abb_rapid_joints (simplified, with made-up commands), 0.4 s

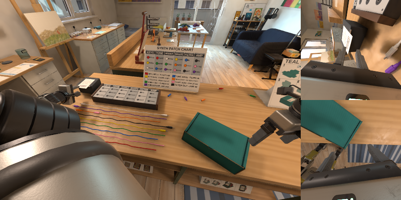R joints 105 25 -110 87 104 -77 11, 486 -99 194, 0 0 -100, 74 -68 0, 100. L joints 122 129 -137 69 24 6 -42, 202 802 85, 67 64 -37, -32 -20 -93, 30. Torso joints 464. Base. Head 43 42. Camera 101 57 524, 54 51 -67, 68 -73 0
T_ROB_R: MoveAbsJ [104.7,24.6,-110.1,86.8,104.3,-77.3,10.9], v10, fine, tool0;
T_ROB_R: g_MoveTo 99.8;
T_ROB_L: MoveAbsJ [121.9,129.0,-136.7,69.1,24.0,6.5,-42.4], v10, fine, tool0;
T_ROB_L: g_MoveTo 30.1;
Set_torso [463.9];
Set_base [0.0,0.0,0.0];
Set_head [43.0,42.1];

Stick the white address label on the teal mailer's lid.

T_ROB_L: MoveAbsJ [127.2,124.4,-141.9,62.9,24.5,7.3,-41.2], v80, fine, tool0;
Set_base [-0.1,0.0,0.0];
Set_head [42.9,42.1];
